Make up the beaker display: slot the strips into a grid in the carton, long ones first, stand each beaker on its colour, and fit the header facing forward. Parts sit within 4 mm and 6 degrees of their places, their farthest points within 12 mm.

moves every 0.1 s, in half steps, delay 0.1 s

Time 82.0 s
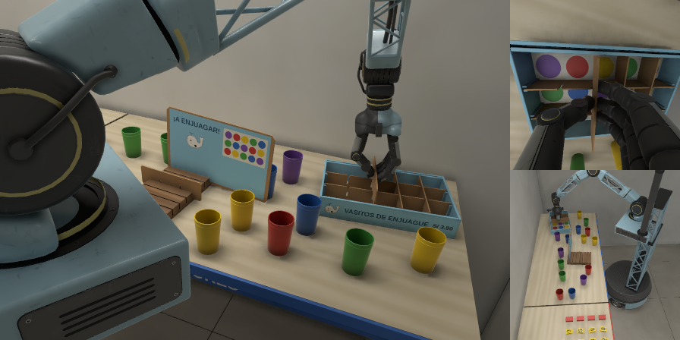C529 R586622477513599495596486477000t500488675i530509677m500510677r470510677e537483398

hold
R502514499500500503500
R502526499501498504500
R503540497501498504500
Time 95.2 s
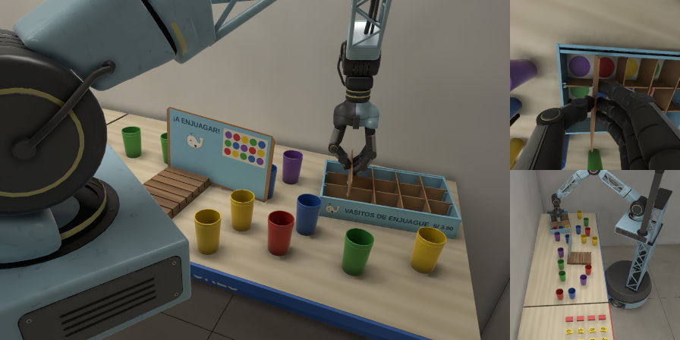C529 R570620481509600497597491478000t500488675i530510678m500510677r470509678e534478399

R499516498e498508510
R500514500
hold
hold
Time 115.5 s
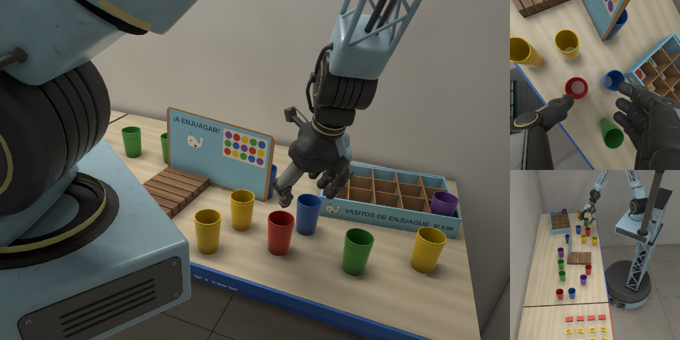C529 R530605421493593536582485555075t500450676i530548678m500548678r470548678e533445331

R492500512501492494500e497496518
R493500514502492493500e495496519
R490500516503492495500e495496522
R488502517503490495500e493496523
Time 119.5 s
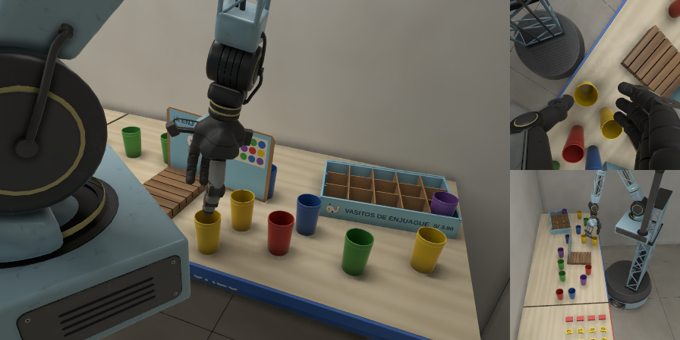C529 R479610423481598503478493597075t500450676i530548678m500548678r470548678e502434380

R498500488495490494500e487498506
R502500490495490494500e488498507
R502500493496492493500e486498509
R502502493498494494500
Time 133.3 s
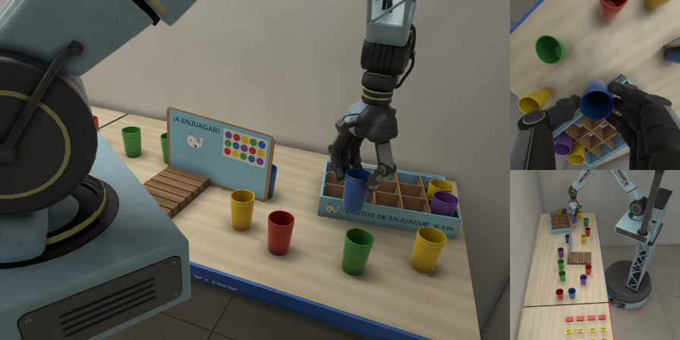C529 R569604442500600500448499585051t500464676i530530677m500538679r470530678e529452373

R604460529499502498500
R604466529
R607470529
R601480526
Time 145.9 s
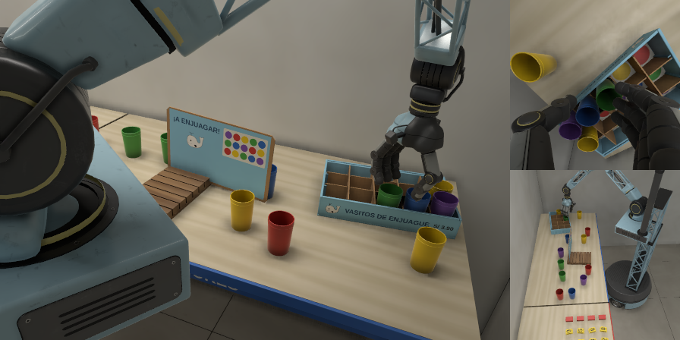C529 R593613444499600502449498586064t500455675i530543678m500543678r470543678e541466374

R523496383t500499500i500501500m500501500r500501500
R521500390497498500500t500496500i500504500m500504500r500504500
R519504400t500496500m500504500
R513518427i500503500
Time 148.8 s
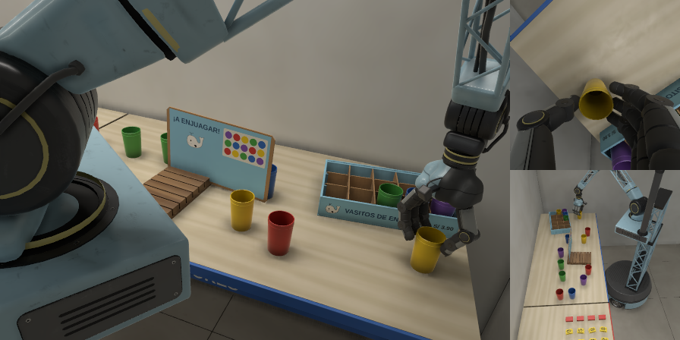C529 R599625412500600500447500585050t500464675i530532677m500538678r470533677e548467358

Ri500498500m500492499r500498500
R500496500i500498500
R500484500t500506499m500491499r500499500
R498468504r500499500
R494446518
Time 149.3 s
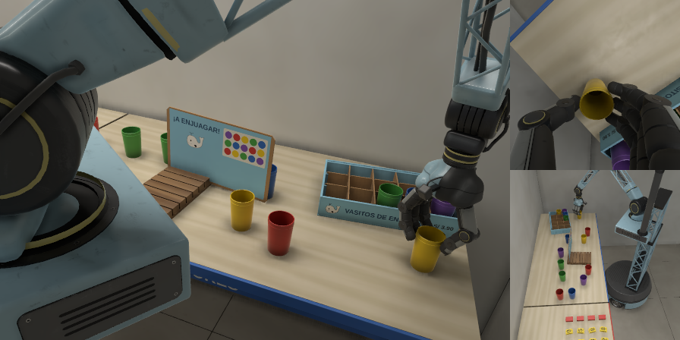C529 R599624412500600500447500585050t500465675i530530677m500538678r470531677e548467358

R486432537
R477432563
R468438581
R458442588
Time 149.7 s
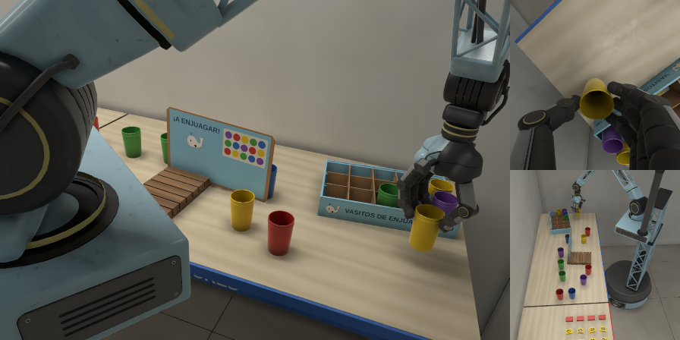C529 R596611421500600500447500585050t500465675i530529677m500538679r470530677e541459361

R453438582
R445438576
R443440575t500505499
R443452582
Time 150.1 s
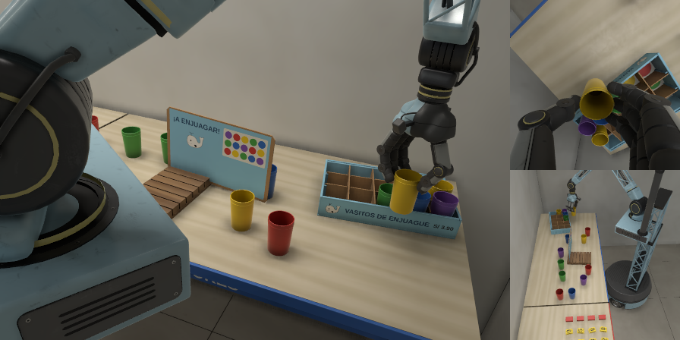C529 R588600435500600500447500585050t500465675i530529677m500538679r470530677e535454366

R451466589500502500500
R458490588
R465508578
R476524550
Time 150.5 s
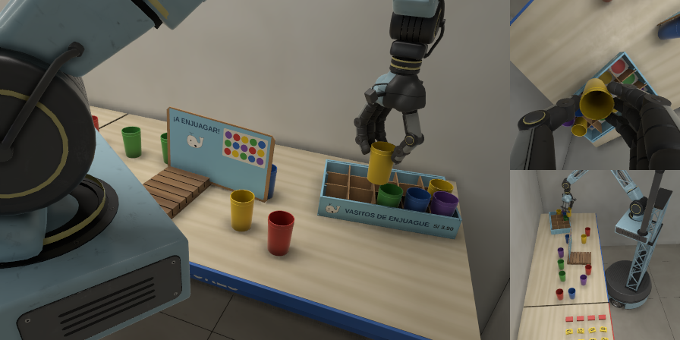C529 R577593452500600500448500585050t500465675i530529677m500538679r470530677e529452375

R489528524
R498520507
R500508500
hold
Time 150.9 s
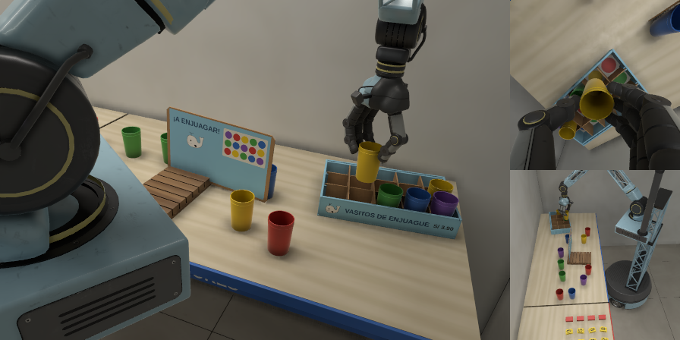C529 R574598459500600500448500585050t500465675i530529677m500538679r470530677e529456381

hold
hold
R503516497504502502500
R505534496505504503500
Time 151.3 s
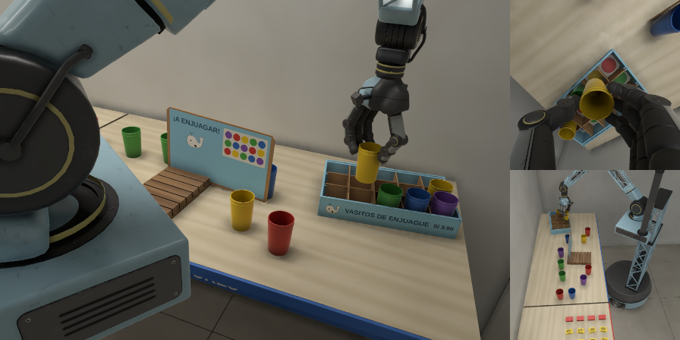C529 R574598459500600500448500585050t500465675i530529677m500538679r470530677e529456381

R505556496
R503568500501502502500
R498576501
R500574500
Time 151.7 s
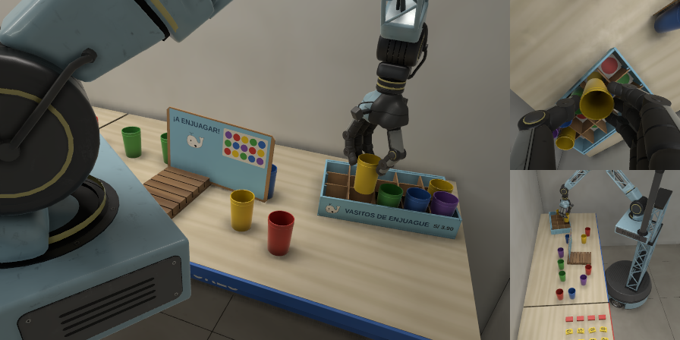C529 R575609459498600502450497587050t500465675i530529677m500538679r470530677e535464383

R500564497
R499550498
R500536500
R500526500
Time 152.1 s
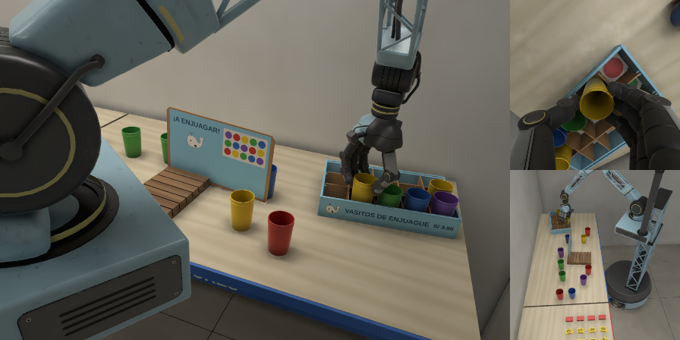C529 R575621459498600502450497587050t500465675i530529677m500538679r470530677e537470386

hold
hold
hold
R499500498
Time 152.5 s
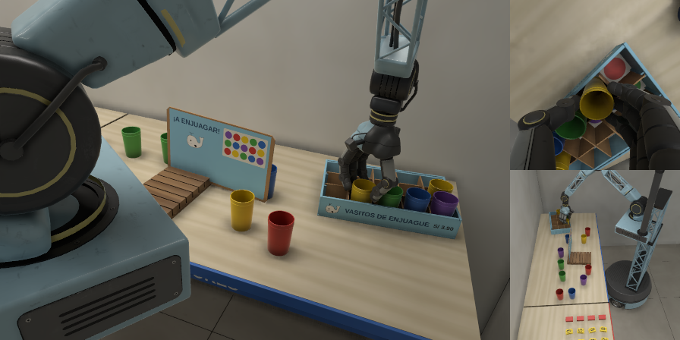C529 R575624459498600503450497587050t500465675i530529677m500538679r470530677e538471387

hold
Rt500502500m500495499
R500502500t500499500m500499500
Ri500501500m500501500r500501500
Rm500501500
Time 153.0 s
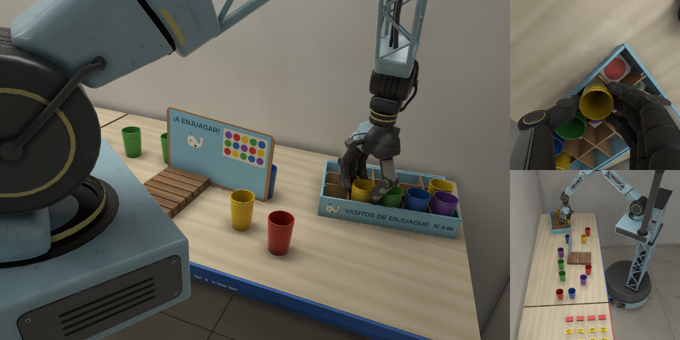C529 R575624459498600503450497587051t500464676i530529677m500539679r470530677e538471387

Rt500499500i500502500m500501500r500502500
Ri500502500m500501500r500502500
Rt500495500i500506500m500505500r500506500
Rt500494500i500509500r500508500
Rr500507500
Ri500505501m500500499r500505501
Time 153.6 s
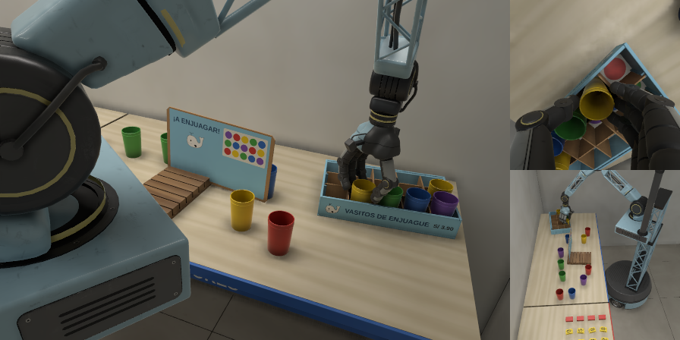C529 R575624459498600503450497587059t500460675i530536677m500543679r470536677e538471387

R500498500m500498500
R498484501m500497500
R497468503t500499500i500501500m500498500r500501500
R494454502500498500500
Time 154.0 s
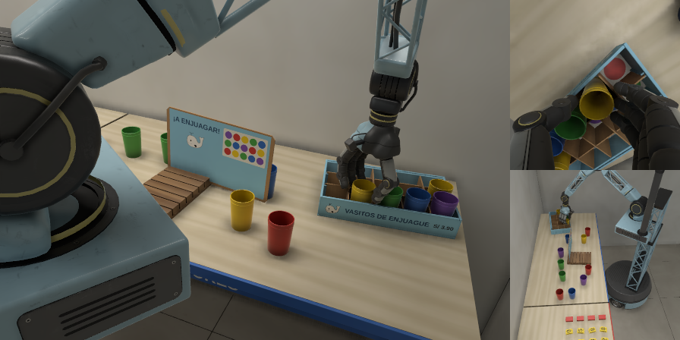C529 R575622459498600503450497587061t500458675i530541678m500542678r470541678e537469386

R489450496t500498501i500501500m500501500r500501500
R467458478500494500500i500502500r500501500
R441472460500492500500t500498500i500501500r500501500
R418486443500490500500t500498500i500502500m500502500r500502500
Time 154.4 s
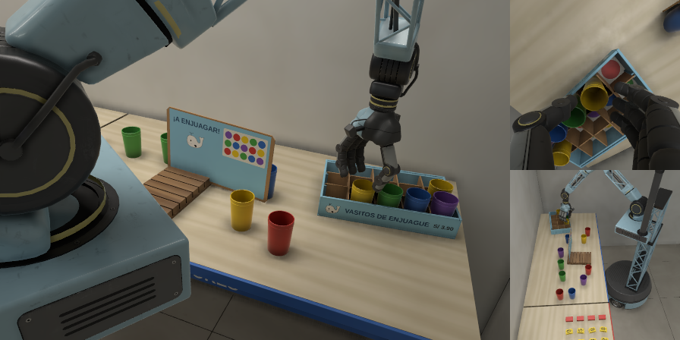C529 R570614456498600503447497585063t500456676i530542678m500542678r470542678e533460382

R410492437497490500500t500499500i500501500m500501500
R406496432497488500500t500498500i500503500m500503500r500503500
R404498434497488500500t500499500i500501500m500501500r500501500
R404498434498488501500t500497500i500503500m500503500r500503500
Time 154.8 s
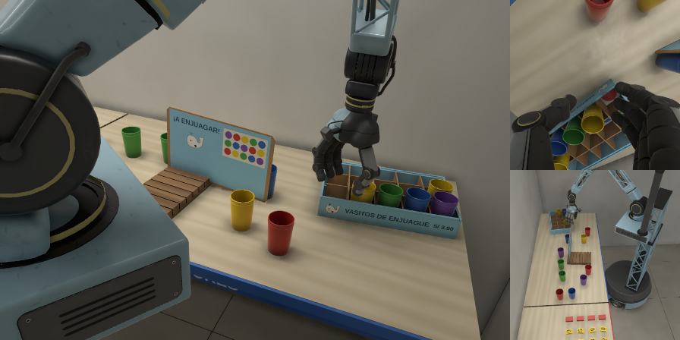C529 R552612444499600502441498581066t500454676i530544678m500544678r470544678e524449379

R404498433498490501500t500499500i500501500m500501500r500501500
R406498432497490500500t500496500i500503500m500503500r500503500
R407498434497490500500t500499500i500501500m500501500r500501500
R412504440497488500500t500497500i500503500m500503500r500503500
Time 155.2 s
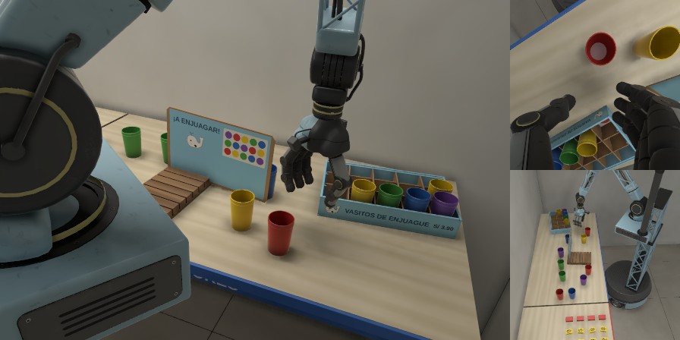C529 R533612430500600501435499576070t500452676i530546678m500546678r470546678e514440377

R423512447498490501500
R450522464498492501500
R475528482
R492522494t500499500i500501500
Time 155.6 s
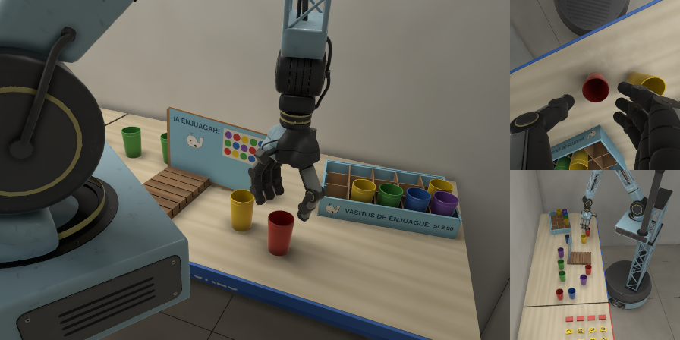C529 R520615421500600501431500572074t500450676i530548678m500548678r470548678e509439380

R499510498500500500500
R500500500
hold
hold
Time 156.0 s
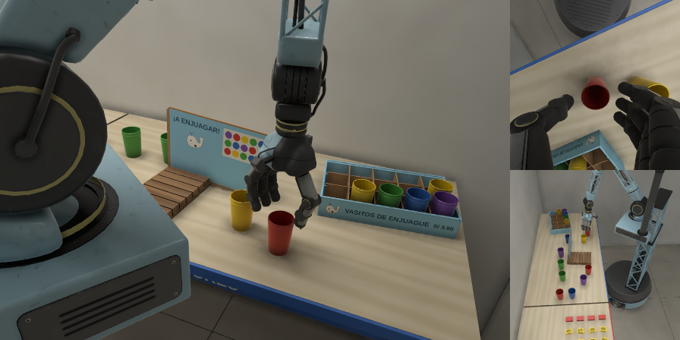C529 R519617421500600501430500572075t500450676i530548678m500548678r470548678e509439382

hold
R500510500t500501500
R501522502t500502500i500498500m500498500r500498500
R501530502i500499500m500499500r500499500
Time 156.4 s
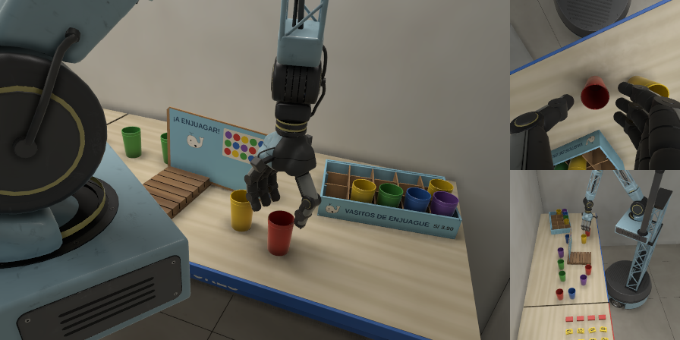C529 R519618421500600501430500572075t500450676i530548678m500548678r470548678e509440382

R503528500t500505500i500497500m500497500r500497500
R500524497t500503500
R500520500t500505500i500494500m500494500r500494500
R500514500t500507500i500492500m500492500r500492500
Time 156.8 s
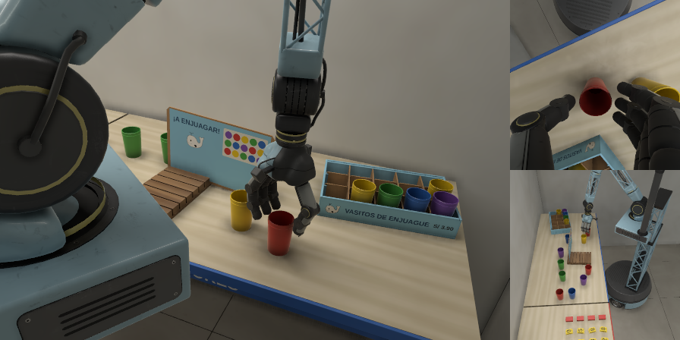C529 R520623421500600501430499572069t500453676i530546678m500546678r470546678e511444387

Rt500510500i500490500m500489500r500490500
Rt500502500i500499500m500499500r500499500
Rt500505499i500498499m500498499r500498499
Rt500507498i500497499m500496499r500497499
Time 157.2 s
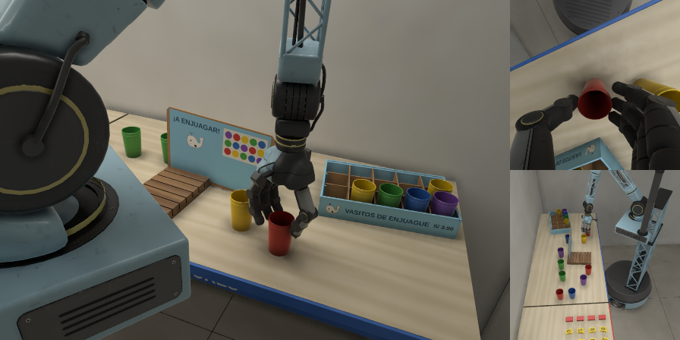C529 R520625421500600501431500572054t500460676i530538678m500538678r470537678e511445389

R500492500t500509498i500495499r500495499
R499476498m500495499
R506460508i500497500m500493499r500497500
R522448524500504500500m500492499
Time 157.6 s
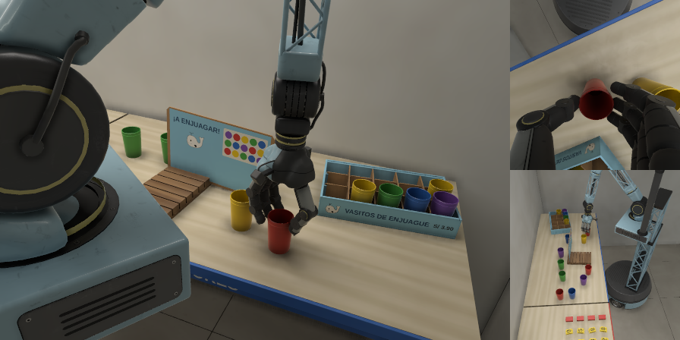C529 R520623421500600501430500572051t500464675i530534677m500539678r470534677e511444387

R542446545500508500500i500498500m500491499r500498500
R558450561498510501500t500506499
R567454572498512501500
R570454577500512500500
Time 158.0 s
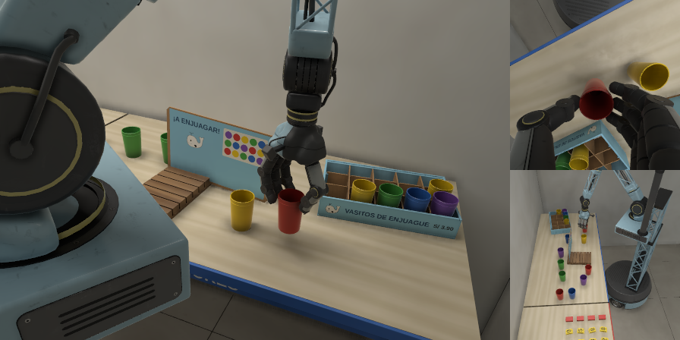C529 R528612430500600500434500575051t500464675i530532677m500539678r470532677e513441378

R570454577502510499500
R572456575500510500500
R572456575500510500500
R570456577500510500500
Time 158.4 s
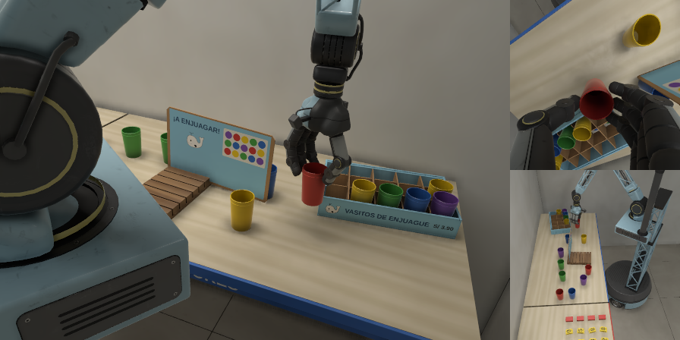C529 R541604444500600500439500579051t500464675i530532677m500539678r470532677e516443378

R565460573502510499500
R560468567502510499500
R546486550502508499500e521528516
R530508530502506499500
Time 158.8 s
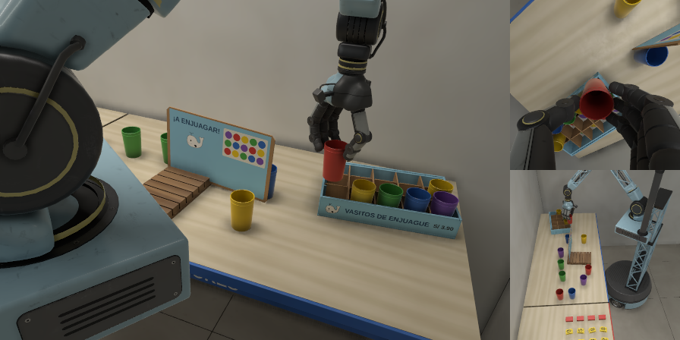C529 R556595460500600500446500584051t500464675i530532677m500539678r470532677e521449382

R513518513
hold
hold
hold
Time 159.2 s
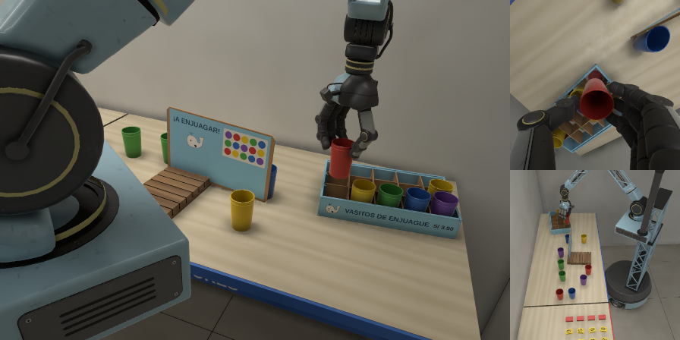C529 R558598463500600500447500585051t500464675i530532677m500539678r470532677e523451384

hold
R503516497503504503500
R505534496505506506500
R506558495
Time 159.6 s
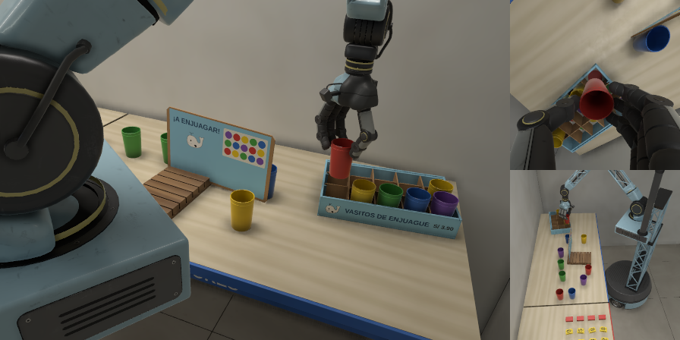C529 R558599463499600501449498586051t500464675i530532677m500539678r470532677e525453383

R502568499503502503500
R498576501
R500574500
R500566497
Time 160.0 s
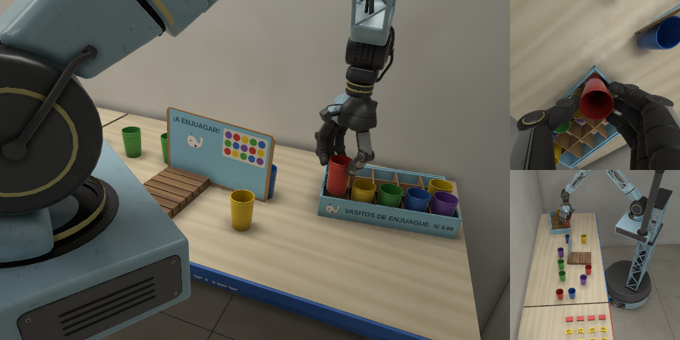C529 R559613462497600503450496587051t500464675i530532677m500539678r470532677e530461388

R499552498
R498536501i500499500m500490498r500499500
R500526500
R502514499
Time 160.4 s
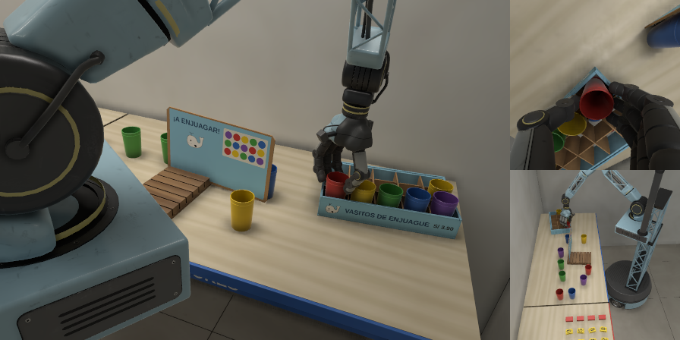C529 R559623462497600503450496587051t500464675i530532677m500539678r470531677e532467391

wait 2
R500502500t500504500m500492499
Rt500501500m500497500
Rt500499500m500501500
Ri500501500r500501500
Rt500499500i500502500m500501500r500502500
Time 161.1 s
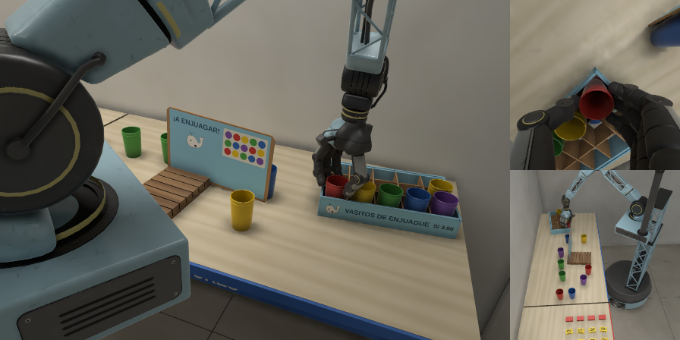C529 R559624462497600503450496587054t500463675i530531677m500540679r470531677e532467391

Rt500499500m500501500
Rt500497500i500504500m500503500r500504500
Rt500495500i500507500m500504500r500507500
Ri500507501m500503500r500507501
Rm500501500
R498488501m500499500
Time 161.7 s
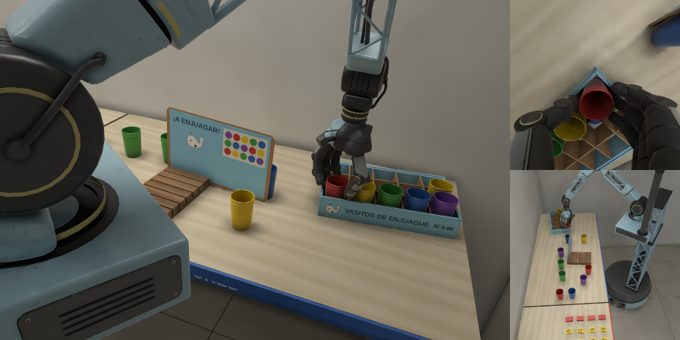C529 R559624462497600503450496587061t500459675i530539678m500544678r470539678e532467391

R497472503t500498500m500498499r500502500
R492456506i500501500m500498500
R486450509
R465458523i500501500
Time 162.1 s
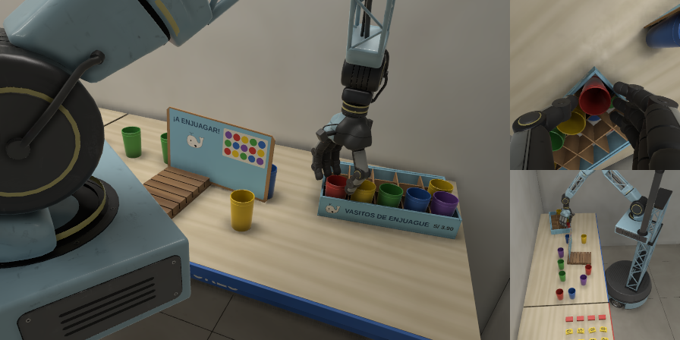C529 R558620463497600503450496587061t500457675i530540678m500542678r470541678e531464390

R439470539t500499501i500501500r500501500
R415484554499500498500
R406492559i500501500
R400498561t500499500i500501500m500501500r500501500
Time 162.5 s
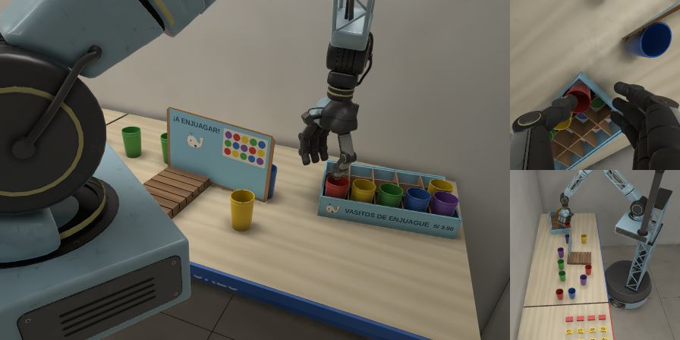C529 R548613470497600503450496587062t500456676i530541678m500542678r470542678e524459393

R400500561
R400502561500498500500i500501500r500501500
R399502559i500501500
R399502557
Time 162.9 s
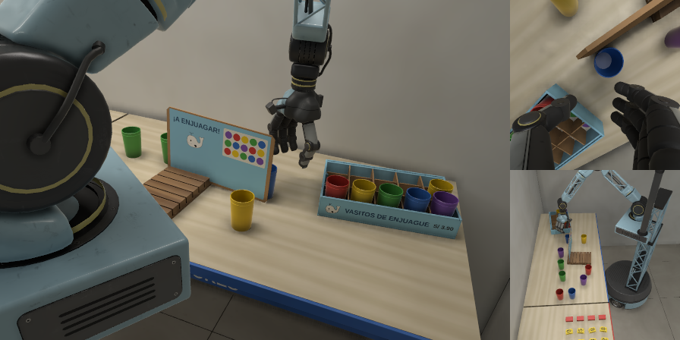C529 R525613483498600502450497586063t500455676i530542678m500542678r470542678e510459406

R399500557
R398498555t500499500i500501500m500501500r500501500
R396498556
R397498554500498500500i500502500m500502500r500501500
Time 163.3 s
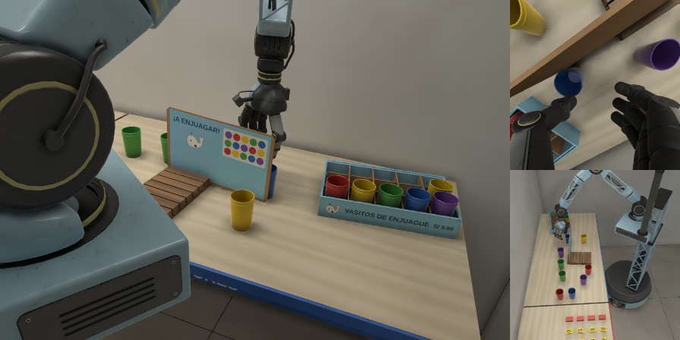C529 R504613495498600502449497586064t500455676i530543678m500543678r470543678e499460415

R395498552i500501500m500501500
R394498550t500499500i500501500m500501500r500501500
R394496550500500500500
R394496548t500498500i500501500m500501500r500502500
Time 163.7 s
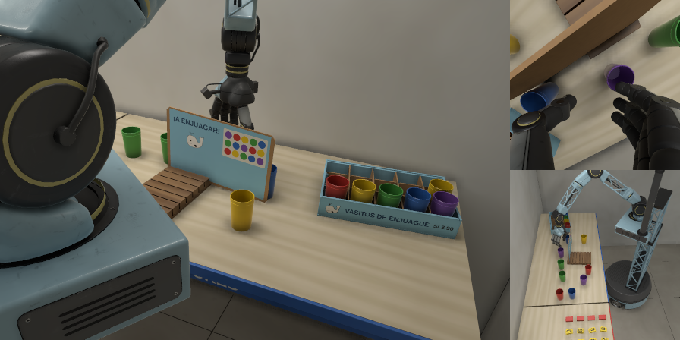C529 R486613504498600502449498586065t500455676i530543678m500543678r470543678e490461422

R394496548t500499500r500501500
R393496546t500498500i500502500m500501500r500501500
R393494546500498497500t500499500i500501500
R392496545t500498500i500501500m500502500r500501500
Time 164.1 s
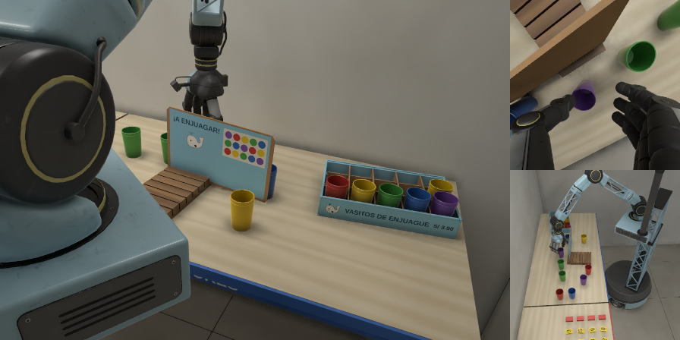C529 R462612515498600501449498586067t500453676i530545678m500544678r470544678e475465430

R392496545t500499500m500501500
R393496543t500499500i500501500m500501500r500502500
R393496543r500501500
R391498540t500499500i500502500m500501500r500501500
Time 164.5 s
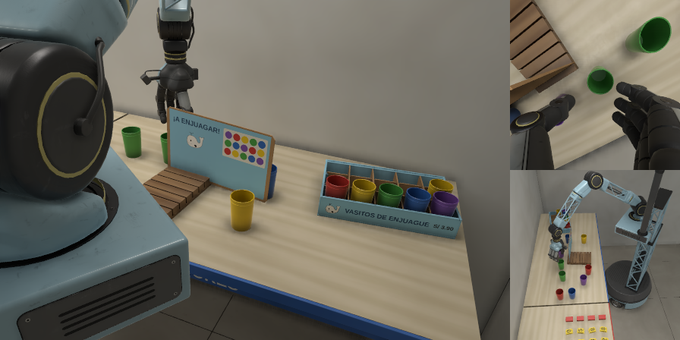C529 R440611524500600501448499586069t500452676i530545678m500545678r470546678e461470437

R391498540i500501500
R391498537t500499500i500501500m500502500r500501500
R390496536500498500500m500501500
R389498534t500498500i500501500m500501500r500501500
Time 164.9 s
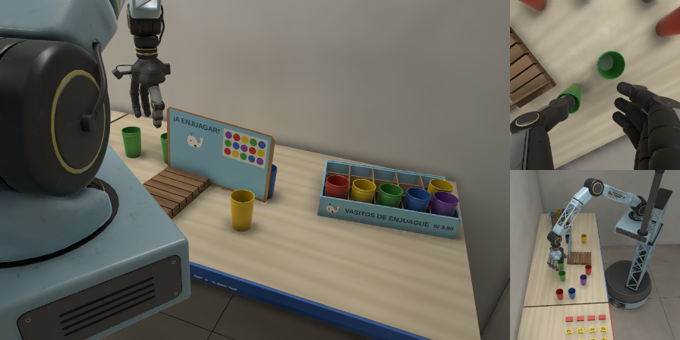C529 R418611531500600501448499586071t500452676i530546678m500546678r470546678e448477441

R389500534t500499500
R389502534t500499500i500501500m500501500r500502500
R389500534t500499500i500501500
R389502534m500501500r500501500
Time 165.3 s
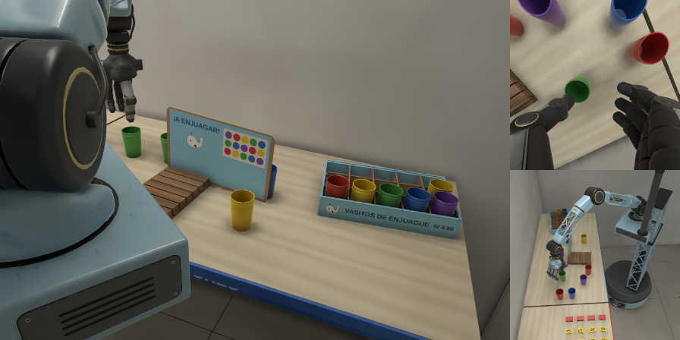C529 R399611537500600500448500585072t500451676i530547678m500547678r470547678e437484445

R390506533
R394512532500498500500t500499500i500501500m500501500r500501500
R402518529
R430524521t500499500i500501500m500501500
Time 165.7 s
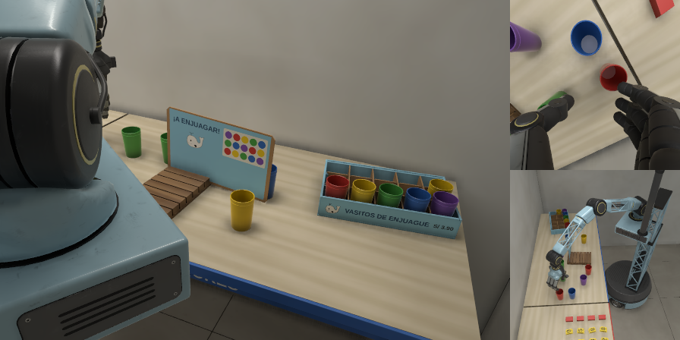C529 R374612545500600499447500585074t500450676i530547678m500547678r470548678e419503448

R462528510
R488522504
hold
hold
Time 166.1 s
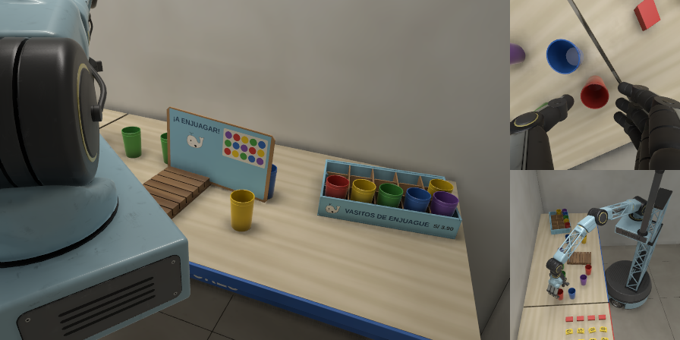C529 R367617547500600500447500585074t500450676i530548678m500548678r470548678e414510449

hold
hold
hold
R502510499t500501500i500499500m500499500r500499500
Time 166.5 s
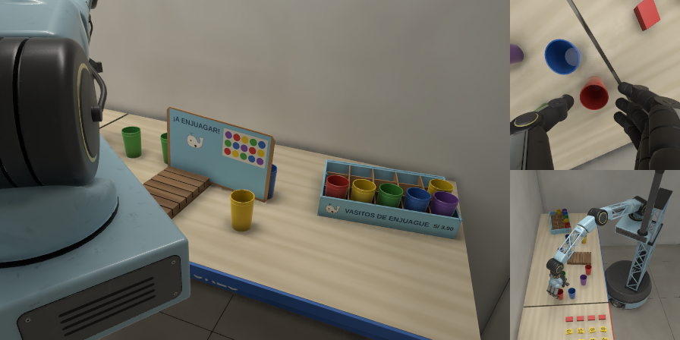C529 R367617547500600500447500585074t500450676i530548678m500548678r470548678e414510449

R503520497t500503500
R505528496t500506500i500497500m500497500r500497500
R503526497t500503500
R502524499t500504500i500494500m500494500r500494500
